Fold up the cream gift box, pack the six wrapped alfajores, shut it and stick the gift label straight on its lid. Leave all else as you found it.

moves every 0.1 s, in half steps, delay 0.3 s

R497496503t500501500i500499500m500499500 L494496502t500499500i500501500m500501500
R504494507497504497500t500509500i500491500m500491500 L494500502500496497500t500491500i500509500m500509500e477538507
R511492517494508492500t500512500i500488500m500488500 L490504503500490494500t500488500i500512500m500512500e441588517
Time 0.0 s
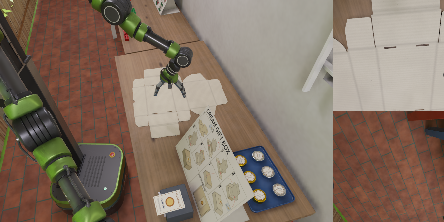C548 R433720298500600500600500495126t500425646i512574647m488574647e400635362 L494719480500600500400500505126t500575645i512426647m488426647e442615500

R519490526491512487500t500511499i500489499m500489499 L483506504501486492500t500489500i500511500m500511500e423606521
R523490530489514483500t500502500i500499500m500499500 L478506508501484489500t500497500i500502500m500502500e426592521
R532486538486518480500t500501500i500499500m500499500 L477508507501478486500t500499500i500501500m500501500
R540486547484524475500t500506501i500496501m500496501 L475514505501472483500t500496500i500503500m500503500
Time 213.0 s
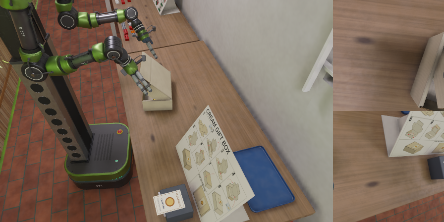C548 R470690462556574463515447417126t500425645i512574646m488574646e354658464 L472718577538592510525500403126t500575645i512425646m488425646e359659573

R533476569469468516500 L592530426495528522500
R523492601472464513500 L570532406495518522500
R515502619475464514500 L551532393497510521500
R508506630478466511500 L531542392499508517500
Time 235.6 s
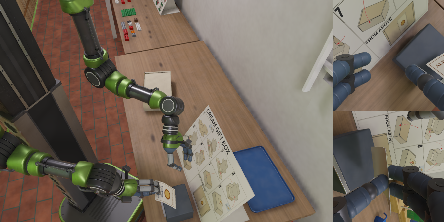C548 R479715350584553511553415499000t500492644i512506646m488505646e357659360 L506714377535589471440497420040t500529645i512472647m488472647e424660453

R482500516500542487500
R482500516501540486500
R483500514504538483500
R486500512502526487500
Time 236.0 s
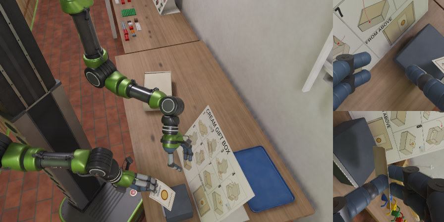C548 R477715352586551490549414489000t500492644i512506646m488505646e352658359 L506714377535589471440497420040t500529645i512472647m488472647e424660453

hold
hold
hold
hold
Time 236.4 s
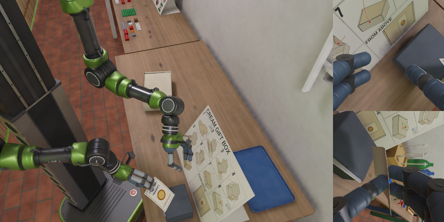C548 R474715354585543471538410478000t500492644i512506646m488505646e349658356 L506714377535589471440497420040t500529645i512472647m488472647e424660453

hold
hold
hold
L500500500
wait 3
L498498501
B498504503
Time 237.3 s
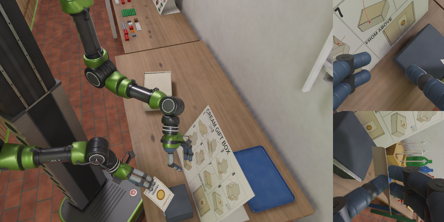C548 R474715354585543470537410478000t500492644i512506646m488505646e349658356 L506715377535589471440497420040t500529645i512472647m488472647e425660453

B494512510
B489521517
B485528524
B480536530
B476543536
